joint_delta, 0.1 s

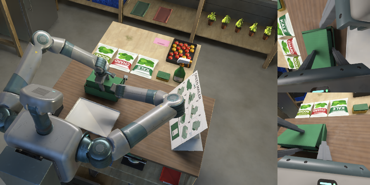R joints 95 38 -114 118 42 -55 105, 660 -112 89, 58 24 -78, 2 -96 -29, 0. L joints 109 8 -125 93 92 -56 -6, 667 -4 106, 28 0 -96, -96 -1 -28, 72. Torso joints 720. Base. Camera -430 -503 1529, 61 15 -78, 32 -95 7

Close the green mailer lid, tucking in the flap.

R498494495493506499496500 L496499502492510496489499 B500500500
